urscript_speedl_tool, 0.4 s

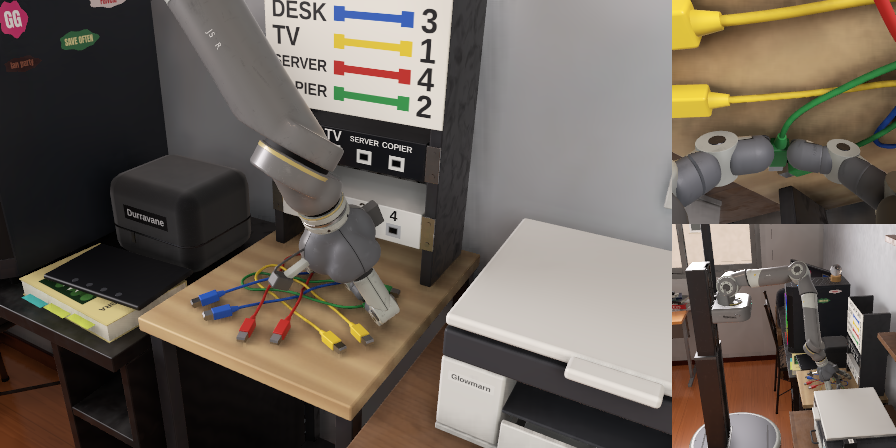R 48 487 755, 33 89 31, -49 -12 87, 8, tips 0 -19 157, 30 120 161, 0 12 158, -30 114 166. Camera 495, 0 44 90, 100 0 0

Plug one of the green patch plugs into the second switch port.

speedl(in_tool([-0.001, -0.001, 0.002, -0.01, -0.01, -0.02]), a=5)
rq_move(214)
set_thumb([0.000, -0.025, 0.007])
set_index([0.000, 0.033, -0.029])
set_middle([0.000, 0.040, 0.012])
set_ring([0.000, 0.027, -0.022])
